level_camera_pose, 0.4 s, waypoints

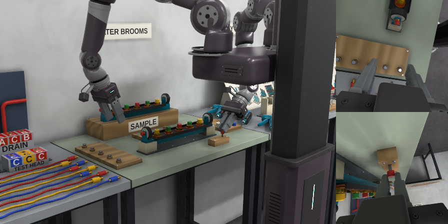R 222 437 1586, -54 68 -50, 68 1 -73, 13. L -183 339 1367, 30 93 23, 69 -5 -72, 60. Base. Camera 1298, 0 23 97, 100 0 0
R556609646446568450568501427013 L454585592530593523569495428060 B500500500

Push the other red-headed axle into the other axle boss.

R557596648446568450576513436000
